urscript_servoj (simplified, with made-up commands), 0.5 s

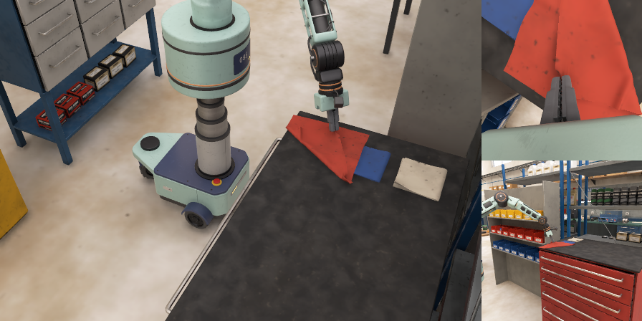R joints 16 55 -29 76 33 33 -9, 657 -420 1025, 29 -28 -92, -70 -71 -1, 2. Torso joints 245. Camera 915 -1556 2025, -32 64 -70, 90 44 -1
servoj([0.2773, 0.9572, -0.5013, 1.3255, 0.5744, 0.5710, -0.1487])
rq_move(249)
set_torso([0.245])

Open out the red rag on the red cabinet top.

servoj([0.2799, 0.9544, -0.5007, 1.3288, 0.5746, 0.5699, -0.1516])
rq_move(255)
